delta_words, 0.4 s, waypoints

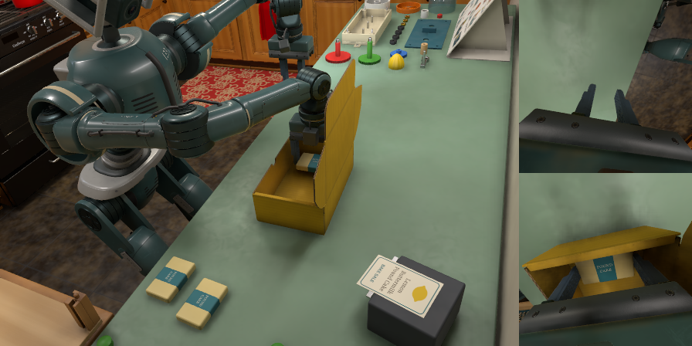R 61 638 857, 0 100 0, 92 0 -39, 92. L 28 538 1105, 0 100 -1, -91 1 43, 35. Base. Camera 675, -8 61 79, 99 12 0

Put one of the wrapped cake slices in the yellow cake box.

R down 19 tipaway 0 open 15 L right 0 B500500500
